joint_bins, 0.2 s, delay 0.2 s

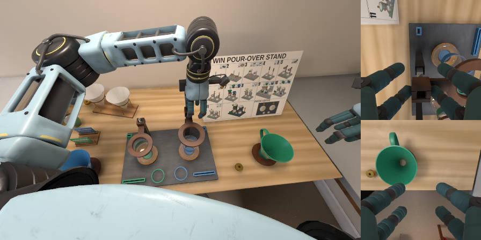R joints 115 90 -95 120 100 -107 104, 362 -381 1020, 0 0 -100, 30 -95 0, 40, tips 19 -28 131, 19 28 131, -19 29 131, -19 -28 131. L joints 94 24 -82 105 -82 97 -80, 394 21 984, -4 -2 -100, -95 -29 4, 42, tips 18 29 131, 19 -29 131, -19 -19 133, -19 20 133. Torso joints 649. Base. Head 12 57. Camera 121 12 1335, 53 11 -84, 20 -98 0

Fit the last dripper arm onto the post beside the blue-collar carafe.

128 128 128 128 128 128 128 91 128 128 128 128 128 128 128 128 128 128 128 128 125 128 126 129 125 125 128 97 128 128 128 128 128 128 128 128 128 128 128 128 128 128 128 128 128 128
